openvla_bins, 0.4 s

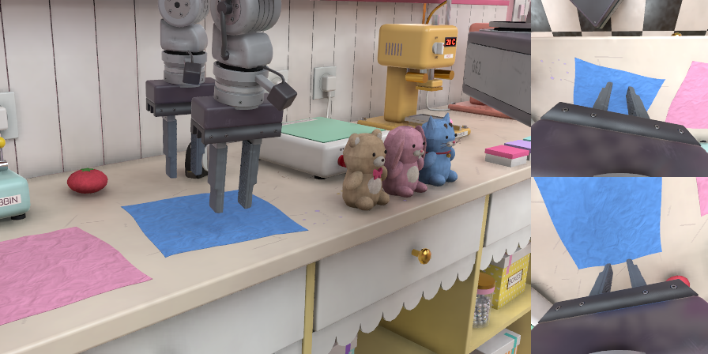R -135 -15 970, -5 94 35, -88 12 -46, 32. L -48 31 813, -9 91 41, -88 12 -46, 32. Camera 313, 2 -96 -28

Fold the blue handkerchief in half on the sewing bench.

128 130 128 128 129 129 75 129 130 128 129 131 130 74
